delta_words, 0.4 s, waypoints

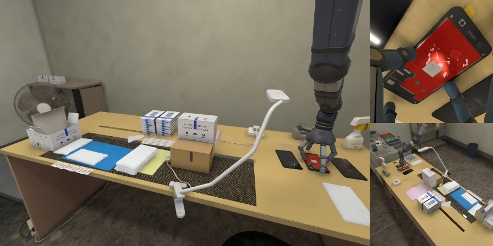R 576 428 672, 0 100 0, 94 0 -33, 59, tips 0 -36 146, 98 0 141, 0 39 147, -98 0 142. Base. Camera 445, 0 36 93, 100 0 0

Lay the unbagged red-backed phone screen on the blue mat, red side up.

R right 10 up 40 away 10 tipaway 0 close 15t500514495i499500500m500479493r504500501 B500500500
